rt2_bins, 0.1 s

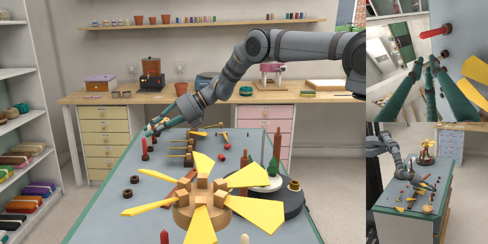R 831 58 905, 66 57 -49, 2 -66 -75, 20. Base. Camera 196 715 1256, 56 -76 -33, -81 -58 -4

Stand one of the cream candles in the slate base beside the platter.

0 115 133 134 129 128 139 255 128 128 128
